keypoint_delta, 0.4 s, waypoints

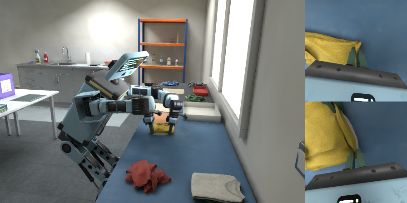R 8 642 1490, 21 98 -4, -17 0 -99, 8. L 132 642 1486, -17 99 2, -15 -1 -99, 7. Base. Camera 662, 0 27 96, 100 -2 0

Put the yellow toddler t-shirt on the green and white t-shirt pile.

R502487503498500495499500504 L502488503500500506499500497 B500500500
